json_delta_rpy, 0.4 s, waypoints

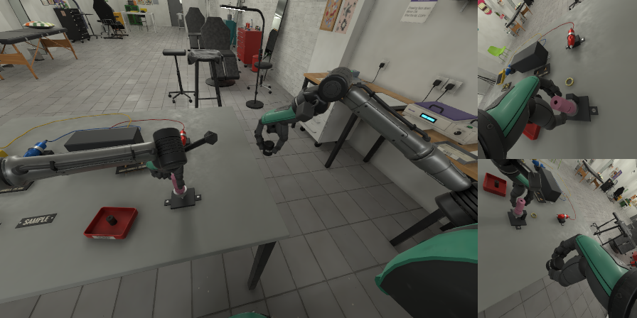R 479 -254 996, 0 -1 -100, 82 58 0, 23, tips 15 27 124, 24 65 125, 6 66 125, -10 43 56, -22 42 51. L 526 20 891, -1 -1 -100, -94 -34 1, 37, tips 15 -21 124, 24 -73 125, 6 -74 125, -10 -40 66, -21 -39 59. Base. Head -20 34. Camera 142 -30 1293, 69 -28 -66, -33 -94 5

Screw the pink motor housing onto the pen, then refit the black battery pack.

{"right": {"position": {"x": -0.5, "y": 0.7, "z": 0.1}, "grip": 0.07, "thumb": {"thumb_x": 0.6, "thumb_y": 13.1, "thumb_z": -3.2}, "index": {"index_x": -1.1, "index_y": -6.0, "index_z": -1.6}, "middle": {"middle_x": 0.1, "middle_y": -7.0, "middle_z": -3.3}, "ring": {"ring_x": -0.1, "ring_y": 0.2, "ring_z": -0.1}, "little": {"little_x": 0.4, "little_y": 0.0, "little_z": -0.1}}, "left": {"position": {"x": -0.7, "y": -1.9, "z": 0.0}, "rotation": {"roll": 1.0, "pitch": -0.1, "yaw": 52.7}, "grip": 0.40, "thumb": {"thumb_x": 0.4, "thumb_y": -0.6, "thumb_z": 0.0}, "index": {"index_x": -0.2, "index_y": -0.6, "index_z": 0.1}, "middle": {"middle_x": 0.0, "middle_y": 0.1, "middle_z": 0.0}, "ring": {"ring_x": -0.1, "ring_y": 0.0, "ring_z": -0.6}, "little": {"little_x": 0.1, "little_y": -0.2, "little_z": 0.1}}, "base": {"forward": 0.0, "left": -0.5, "turn_left": 0.0}}
